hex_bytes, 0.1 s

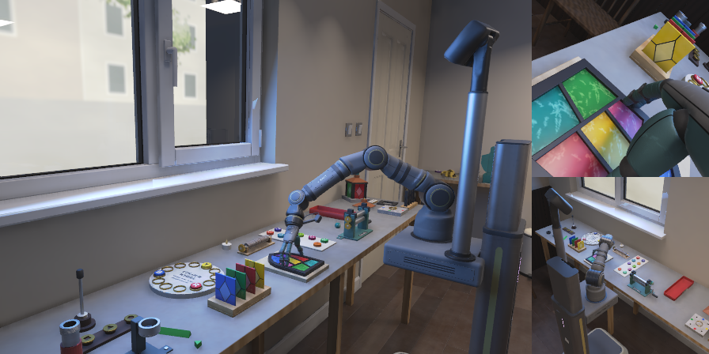R 104 493 1247, 12 99 -11, -53 -3 -85, 81, tips 15 -21 98, 18 94 101, 6 99 97. Base. Camera 524, 0 16 99, 100 -2 0

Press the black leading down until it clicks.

811800747800800800000800800800800800800800800800800800800
